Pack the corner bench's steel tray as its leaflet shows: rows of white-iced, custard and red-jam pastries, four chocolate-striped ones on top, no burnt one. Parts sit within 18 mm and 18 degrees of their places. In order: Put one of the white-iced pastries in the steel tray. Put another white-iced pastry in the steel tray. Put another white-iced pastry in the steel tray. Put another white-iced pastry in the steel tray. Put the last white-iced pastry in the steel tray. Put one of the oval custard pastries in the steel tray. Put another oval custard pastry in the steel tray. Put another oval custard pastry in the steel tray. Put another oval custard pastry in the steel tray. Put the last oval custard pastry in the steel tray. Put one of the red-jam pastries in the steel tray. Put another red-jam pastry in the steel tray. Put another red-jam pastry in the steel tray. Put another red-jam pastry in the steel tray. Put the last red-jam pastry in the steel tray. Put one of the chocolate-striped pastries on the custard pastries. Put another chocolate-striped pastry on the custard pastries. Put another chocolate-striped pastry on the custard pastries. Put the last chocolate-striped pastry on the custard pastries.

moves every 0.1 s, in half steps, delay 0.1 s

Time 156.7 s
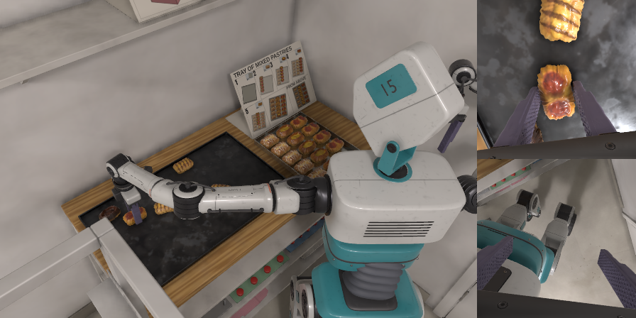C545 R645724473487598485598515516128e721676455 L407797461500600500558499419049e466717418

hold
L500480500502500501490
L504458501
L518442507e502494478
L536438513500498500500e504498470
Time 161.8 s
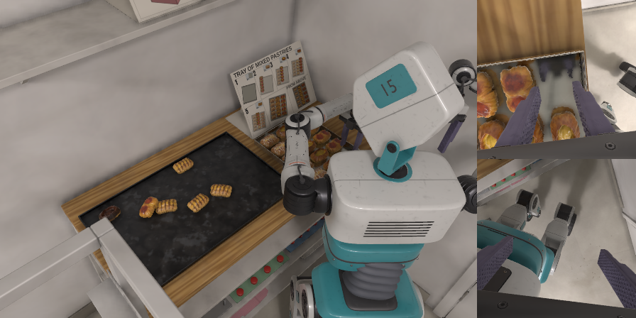C545 R645724473487598485598515516128e721676455 L613788542499600500566501425048e550725502

L436452477498494499500
L415462468500494500500
L403472464500494500500
L397480462497494500500
L397486462497492500500e397494472
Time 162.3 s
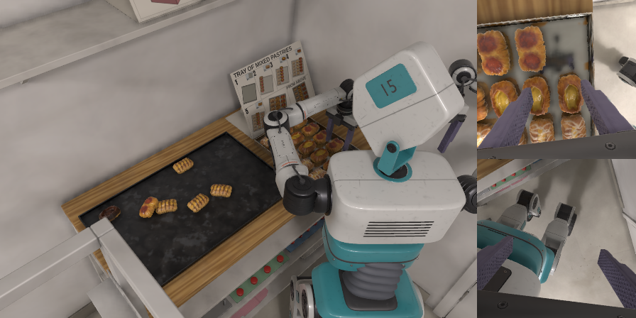C545 R645724473487598485598516516128e721676455 L595777535500600501570500428072e529722501

L397490462499492502500e398482465
L397492462499492502500
L397494462497492500500
L396496461497494500500
L396496461497494500500
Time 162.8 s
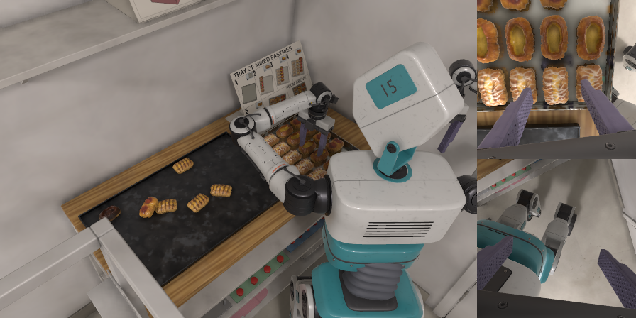C545 R645724473487598485598516516128e721677455 L567774525501600501575500434072e501720490

L397496462497492500500
L397498462499492502500
L397498462499494502500
L397498462499494502500
L397498462499492502500
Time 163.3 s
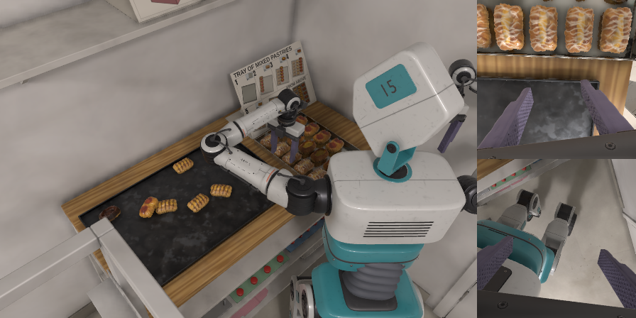C545 R645724473487598485598516516128e721677455 L539773515501600501579500439072e480721470

L397498462499492502500
L397500462497492500500
L399500463499492502500
L399500463499494502500
L399500463499494502500
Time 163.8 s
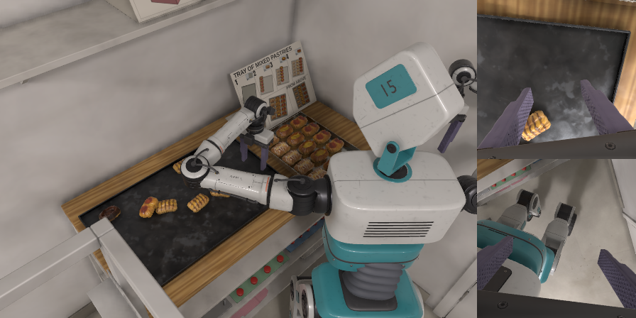C545 R645724473487598485598516516128e721676455 L511773504501600500583499445072e468721444

L396500463499492502500
L397502462499492502500
L399502463500492500500
L398502465500494500500
L397502462499494502500
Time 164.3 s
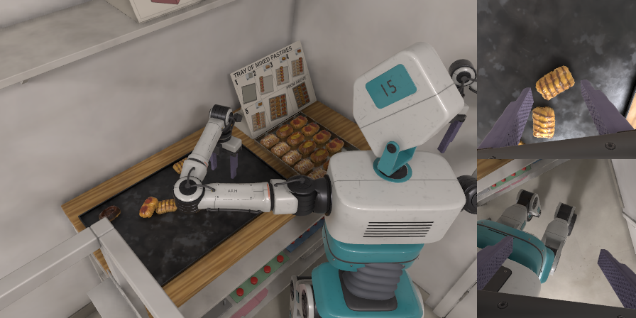C545 R645724473487598485598515516128e721676455 L483773494501600500587499450072e466718422

L397504462500492503500
L399504463500492503500
L399504463499492502500e504500473
L399506463499492502500e503504480
L396508463502492501500e502504488
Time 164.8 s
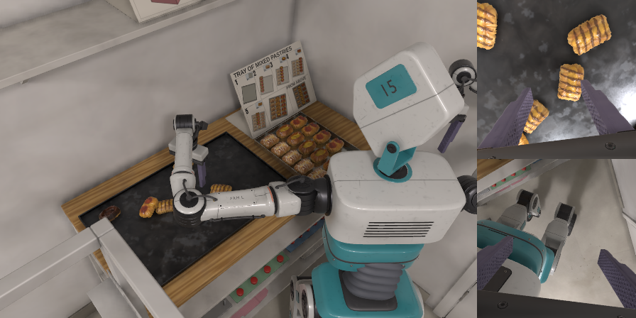C545 R645724473487598485598515516128e721676455 L456774483501600500590499456072e467716410

L396508463500494503500
L399510463500494503500
L402516465499492502500
L408520468499492502500
L430528475500494503500
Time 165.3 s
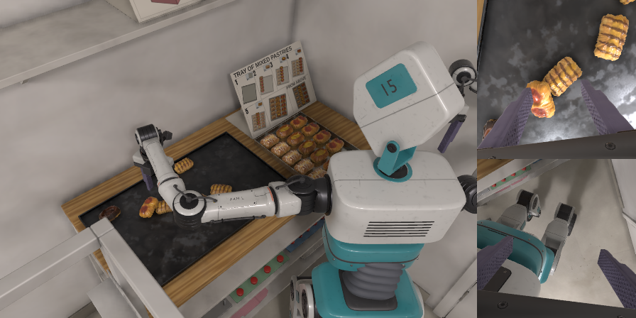C545 R645724473487598485598515516128e721676455 L428777473501600500593499462072e467717410

L452530483
L475520493
hold
hold
hold
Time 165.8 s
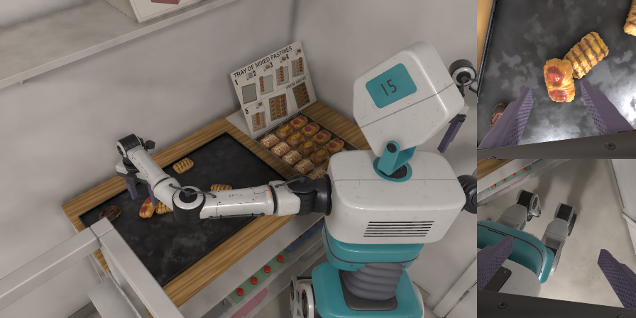C545 R645724473487598485598515516128e721676455 L416783469501600500594499465072e466717413

L499514492503500487500
L500530484507502475500
L502540488509504469500
L504542498509504469500
L506538502507502475500
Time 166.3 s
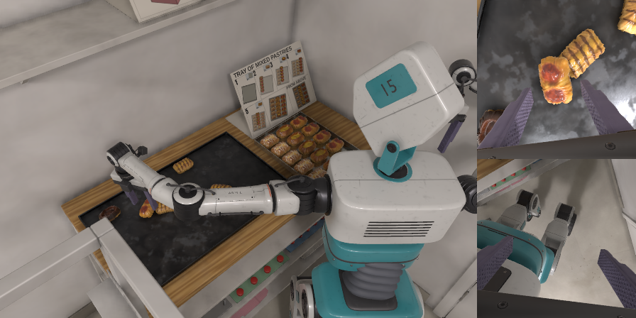C545 R645724473487598485598515516128e721676455 L417788466516599504592487463072e466718418

L506528502507502482500
L502514501
L500504500
hold
hold
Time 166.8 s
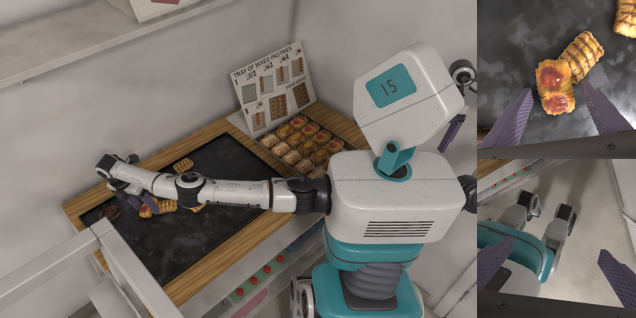C545 R645724473487598485598515516128e721676455 L418794467530595508589476461072e466721430

L500500500500500500473
hold
hold
hold
hold
hold
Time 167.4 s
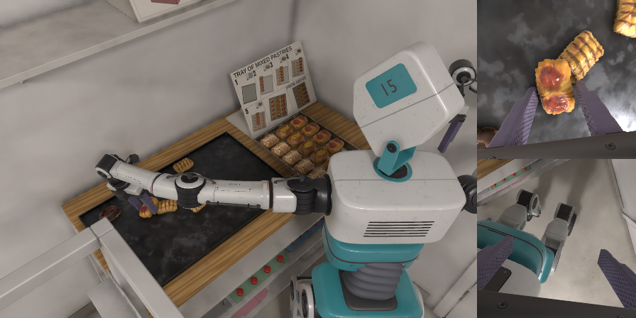C545 R645724473487598485598515516128e721676455 L418794467530595508589476461051e466721430

hold
hold
hold
hold
L500480500
L503460502
